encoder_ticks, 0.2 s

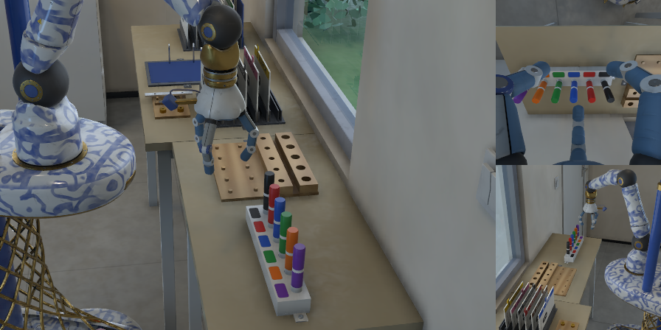R joints -5 16 -24 103 8 62 -104, 470 -110 223, 0 0 -100, 13 99 0, 79, tips 0 -48 146, 41 23 146, -41 24 147. Torso joints 510. Base. Camera 758 -1244 867, -18 85 -49, 98 22 3
1996,2235,1780,3223,2134,2755,862,79,0,-48,146,41,23,146,-41,24,147,510,0,0,2048

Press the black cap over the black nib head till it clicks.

1993,2228,1780,3206,2128,2779,870,80,0,-48,146,41,24,146,-41,24,146,510,0,0,2048
